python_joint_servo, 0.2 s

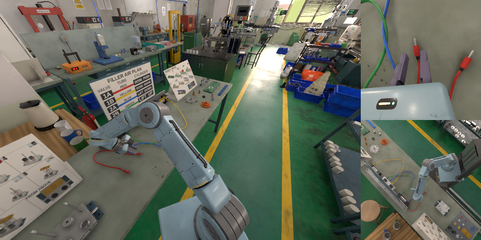R joints -19 57 42 83 -86 116 -43, 476 290 46, -11 -61 -78, -98 20 -1, 26. Torso joints 496. Camera 20 158 641, 71 -23 -66, -31 -95 0
arm.servo_j([-0.339, 1.001, 0.739, 1.452, -1.500, 2.028, -0.755])
arm.gripper.move(0.026)
torso.move(0.496)

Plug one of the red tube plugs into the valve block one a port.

arm.servo_j([-0.318, 1.031, 0.736, 1.459, -1.485, 1.996, -0.698])
